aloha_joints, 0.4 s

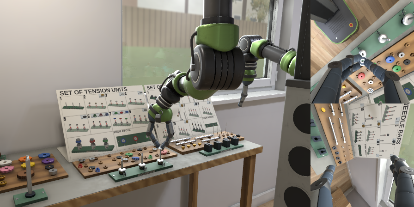R joints 5 -15 124 -5 -104 -5, 457 -266 256, 69 -8 -72, 72 4 69, 126, tips 0 -75 146, 12 74 147, -12 74 147. L joints -22 -13 97 -37 -73 -102, 388 160 91, -2 -3 -100, 67 74 -4, 5, tips 0 12 145, 12 -9 147, -12 -10 146. Torso joints 814. Base. Camera -420 669 423, 84 -50 -19, -51 -86 2
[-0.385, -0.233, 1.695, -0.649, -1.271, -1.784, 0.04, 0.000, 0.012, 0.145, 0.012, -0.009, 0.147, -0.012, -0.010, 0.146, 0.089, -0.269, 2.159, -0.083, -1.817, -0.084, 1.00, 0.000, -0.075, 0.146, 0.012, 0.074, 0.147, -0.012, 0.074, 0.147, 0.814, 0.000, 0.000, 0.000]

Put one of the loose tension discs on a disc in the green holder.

[-0.441, -0.209, 1.628, -0.724, -1.296, -1.719, 0.00, 0.000, 0.007, 0.143, 0.012, -0.004, 0.145, -0.012, -0.007, 0.145, 0.090, -0.269, 2.159, -0.083, -1.817, -0.084, 1.00, 0.000, -0.075, 0.146, 0.012, 0.074, 0.147, -0.012, 0.074, 0.147, 0.814, 0.000, 0.000, 0.000]
